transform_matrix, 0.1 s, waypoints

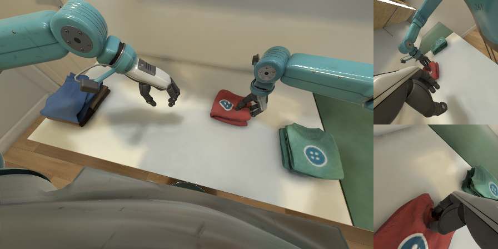R 519 -148 19, 5 45 -89, -9 -89 -45, 8, tips 15 34 125, 22 56 126, 4 59 126. L 400 140 142, 0 0 -100, -28 96 0, 37, tips 15 -21 124, 21 -73 125, 4 -73 125. Base. Head 12 62. Camera 178 13 453, 46 10 -88, 21 -98 0
right matrix: 0.995 -0.093 0.048 0.519 -0.104 -0.886 0.451 -0.148 0.001 -0.453 -0.891 0.019; gripper: 0.008; thumb: 0.015 0.034 0.125; index: 0.022 0.056 0.126; middle: 0.004 0.059 0.126
left matrix: -0.960 -0.279 0.003 0.400 -0.279 0.960 -0.001 0.140 -0.002 -0.001 -1.000 0.142; gripper: 0.037; thumb: 0.015 -0.021 0.124; index: 0.021 -0.073 0.125; middle: 0.004 -0.073 0.125
base: 0.000 0.000 0.000
head: 0.210 1.082

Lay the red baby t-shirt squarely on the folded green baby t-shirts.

right matrix: 0.995 -0.088 0.057 0.519 -0.105 -0.822 0.559 -0.146 -0.003 -0.562 -0.827 0.019; gripper: 0.000; thumb: 0.015 0.042 0.124; index: 0.022 0.048 0.125; middle: 0.004 0.053 0.126
left matrix: -0.963 -0.271 0.001 0.400 -0.271 0.963 0.003 0.140 -0.002 0.002 -1.000 0.142
head: 0.205 1.074
